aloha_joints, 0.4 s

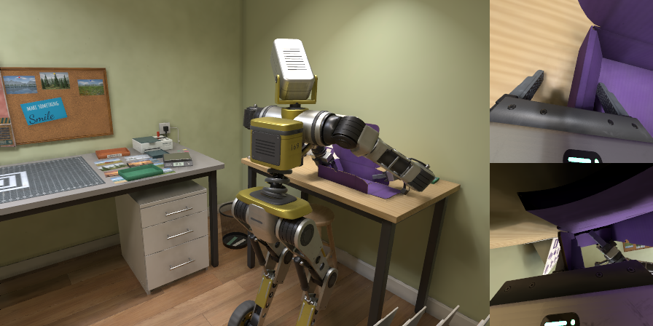R joints 46 40 -54 66 128 -62 92, 530 -140 36, 13 91 -39, -99 15 0, 2. L joints 83 36 -108 110 39 -62 84, 497 103 25, 57 -9 -82, -15 -99 0, 101. Torso joints 357. Base. Camera -928 -711 531, 67 68 -29, 71 -70 1
[1.449, 0.623, -1.893, 1.913, 0.685, -1.084, 1.466, 0.91, 0.806, 0.703, -0.949, 1.160, 2.227, -1.081, 1.602, 0.02, 0.357, 0.000, 0.000, 0.000]

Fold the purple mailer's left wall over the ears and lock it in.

[1.436, 0.577, -1.911, 1.888, 0.666, -1.092, 1.508, 0.91, 0.810, 0.699, -0.951, 1.156, 2.226, -1.086, 1.600, 0.00, 0.356, 0.000, 0.000, -0.001]
